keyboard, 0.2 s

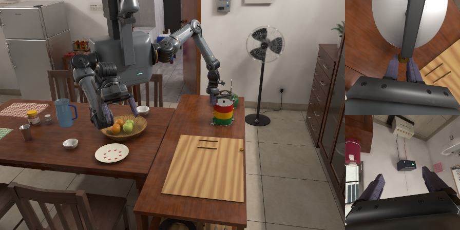R -205 523 1010, 35 62 -70, 90 0 45, 94. L 263 957 2031, 0 100 -1, 32 0 -95, 23. Base. Camera 1144, -2 46 89, 100 3 0

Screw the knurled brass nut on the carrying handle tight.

L> w4 e25 x23
